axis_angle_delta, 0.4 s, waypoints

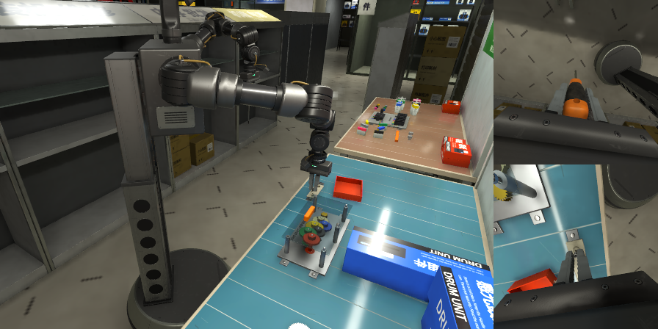R 559 -155 42, 0 0 -100, -74 67 0, 8. L 400 380 290, 0 0 -100, -69 -72 0, 33. Base. Camera 83 -1112 661, 18 87 -45, 98 -20 2

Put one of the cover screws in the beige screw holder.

right position: 0.1 0.2 -1.2; rotation: 0.29 -0.88 -0.37 0.1; gripper: 0.0
left position: 0.0 0.0 0.0; gripper: 0.1
base: 0.0 0.0 0.0
